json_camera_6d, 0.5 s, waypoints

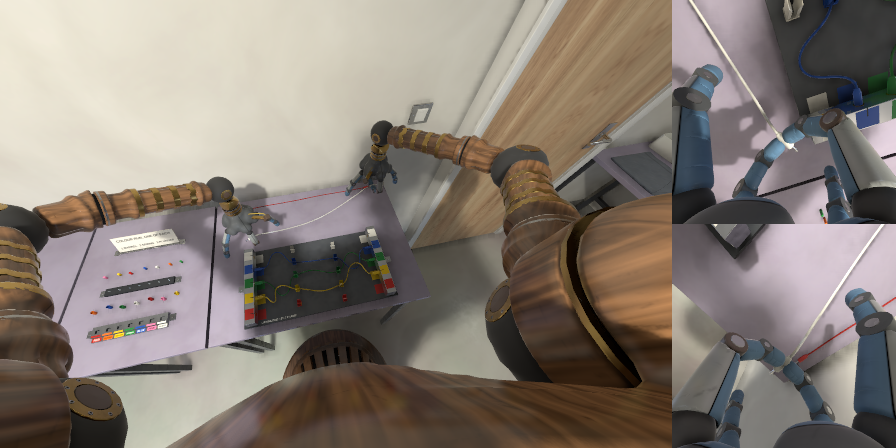R 161 -167 1041, 0 53 85, -31 -81 50, 3, tips 0 -12 161, 115 0 177, 0 11 161, -115 0 177. L -344 60 955, 8 60 80, 63 59 -51, 4, tips 0 11 160, 115 0 177, 0 -13 160, -116 0 177. Base. Camera 1754, 0 -53 -85
{"right": {"position": [0.161, -0.167, 1.041], "rotation": [-0.952, 0.261, -0.162, -0.307, -0.809, 0.502], "gripper": 0.003, "thumb": [0.000, -0.012, 0.161], "index": [0.115, 0.000, 0.177], "middle": [0.000, 0.011, 0.161], "ring": [-0.115, 0.000, 0.177]}, "left": {"position": [-0.344, 0.060, 0.955], "rotation": [0.773, -0.543, 0.329, 0.629, 0.589, -0.507], "gripper": 0.004, "thumb": [0.000, 0.011, 0.160], "index": [0.115, 0.000, 0.177], "middle": [0.000, -0.013, 0.160], "ring": [-0.116, 0.000, 0.177]}, "base": [0.000, 0.000, 0.000]}

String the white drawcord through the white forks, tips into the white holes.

{"right": {"position": [0.178, -0.036, 0.963], "rotation": [-0.992, 0.107, -0.064, -0.125, -0.842, 0.524], "gripper": 0.000, "thumb": [0.000, 0.007, 0.145], "index": [0.116, 0.000, 0.177], "middle": [0.000, -0.016, 0.134], "ring": [-0.116, 0.000, 0.177]}, "left": {"position": [-0.398, 0.037, 0.923], "rotation": [0.987, -0.138, 0.083, 0.160, 0.832, -0.531], "gripper": 0.000, "thumb": [0.000, -0.004, 0.149], "index": [0.115, 0.000, 0.177], "middle": [0.002, 0.015, 0.131], "ring": [-0.116, 0.000, 0.176]}, "base": [0.000, 0.000, 0.000]}
